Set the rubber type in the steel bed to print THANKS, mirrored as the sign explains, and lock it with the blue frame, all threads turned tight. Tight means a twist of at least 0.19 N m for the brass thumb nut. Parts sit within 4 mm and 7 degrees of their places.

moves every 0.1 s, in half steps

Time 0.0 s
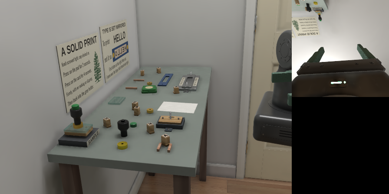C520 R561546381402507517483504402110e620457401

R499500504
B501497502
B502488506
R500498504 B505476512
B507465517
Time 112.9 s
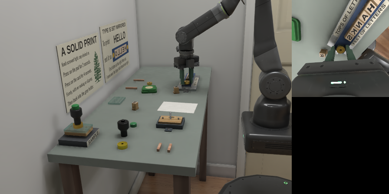C520 R543604578500600500589500546034e604487540

R501498498500398500500
R501500498500398500500
R500500500500398500500
R502500501500398500500
R502498501500398500500
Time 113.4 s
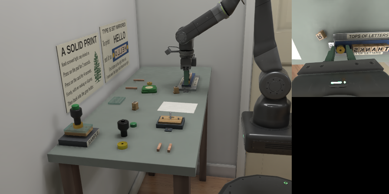C520 R543604578500600500511500599034e604487540

R501498498500398500500
R501500498500398500500
R500500500502398501500
R500498500502398501500
R503498499500398500500
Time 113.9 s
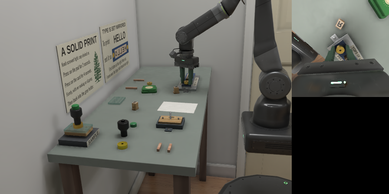C520 R543604578500600500423500564034e604487540

R503500499500398500500
R500500500500400500500
R500500500500400500500
R500500500500398500500
R502498501500398500500
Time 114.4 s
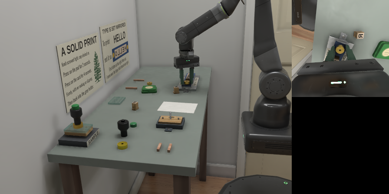C520 R543604578500600500404500473034e604487540

R501498498500400500500
R501498498500406500500
R500500500500420500487
R502500501500446500500
R502500501500472500500
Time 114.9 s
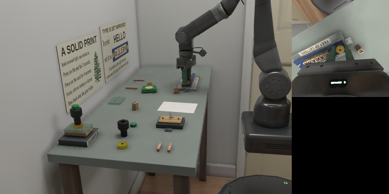C520 R543604579501600500445500417025e604487540

R501498498499488502500
hold
R501498498
R501498498500502500495
hold
hold
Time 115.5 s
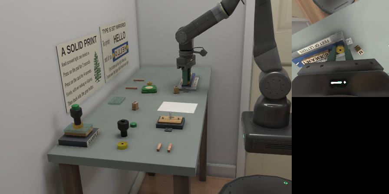C520 R543604579500600500447500415025e604487540

R501498498500508500500
R501498498500520500500
R501498498500544500500
R501498498500570500500
R501498498500588500500
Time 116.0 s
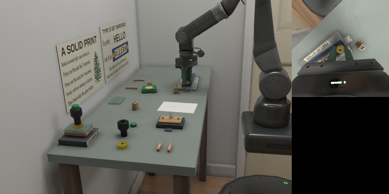C520 R543604579500600500423500437025e604487540

R501498498500598500500
R501498498500602500500
R499498497500604500500
R499498497500604500500
R499498497500604500500
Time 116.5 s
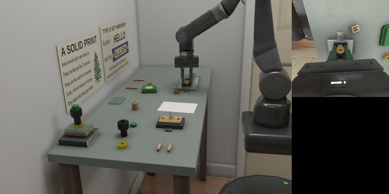C520 R543604579500600500404500526025e604487540

R499498497500604500500
R499498497500598500500
R499498497500574500500
R499498497500550500500
R499498497500538500500
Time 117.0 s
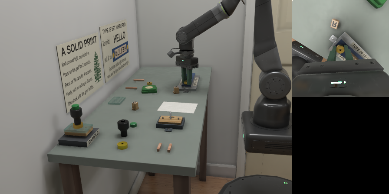C520 R543604579500600500449500586025e604487540

R499498497500534500500
R499498497500534500500
R498498499500540500500
R498498499500564500500
R498498499500590500500
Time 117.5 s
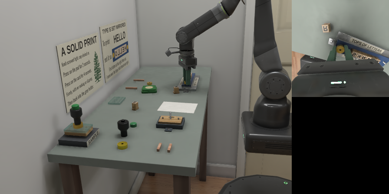C520 R543604578500600500488500599025e604487540

R498498499500602500500
R498498499500602500500
R498498499500602500500
R498498499500604500500
R498498499500604500500
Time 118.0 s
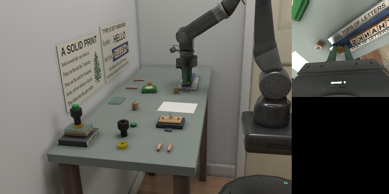C520 R543604578500600500575500566025e604487540

R498498499500604500500
R498498499500604500500
R498498499500604500500
R500498500500602500500
R500498500500602500500
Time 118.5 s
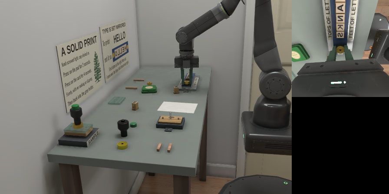C520 R543604578500600500597500475025e604487540

R500498500500604500500
R500498500500602500500
R500498500500602500500
R500498500500600500500
R500498500500592500500
